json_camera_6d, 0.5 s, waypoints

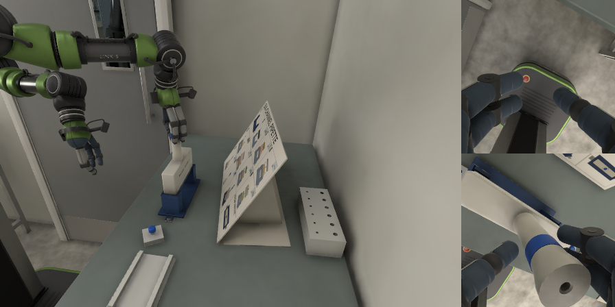R -161 -49 754, 13 96 24, 52 14 -84, 34, tips 0 -26 145, 12 25 146, -12 25 147. L -412 37 785, 10 82 56, 23 53 -81, 26, tips 0 22 145, 12 -21 147, -12 -21 147. Base. Camera 533, 2 -88 -47
{"right": {"position": [-0.161, -0.049, 0.754], "rotation": [0.845, -0.239, 0.478, 0.517, 0.141, -0.844], "gripper": 0.034, "thumb": [0.000, -0.026, 0.145], "index": [0.012, 0.025, 0.146], "middle": [-0.012, 0.025, 0.147]}, "left": {"position": [-0.412, 0.037, 0.785], "rotation": [0.967, -0.216, 0.135, 0.233, 0.532, -0.814], "gripper": 0.026, "thumb": [0.000, 0.022, 0.145], "index": [0.012, -0.021, 0.147], "middle": [-0.012, -0.021, 0.147]}, "base": [0.000, 0.000, 0.000]}

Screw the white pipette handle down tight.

{"right": {"position": [-0.163, -0.047, 0.750], "rotation": [-0.271, -0.462, 0.845, 0.930, -0.353, 0.105], "gripper": 0.034, "thumb": [0.000, -0.026, 0.145], "index": [0.012, 0.025, 0.146], "middle": [-0.012, 0.024, 0.147]}, "left": {"position": [-0.412, 0.037, 0.785], "rotation": [0.967, -0.216, 0.135, 0.233, 0.533, -0.814], "gripper": 0.026, "thumb": [0.000, 0.022, 0.145], "index": [0.012, -0.021, 0.147], "middle": [-0.012, -0.022, 0.147]}, "base": [0.000, 0.000, 0.000]}
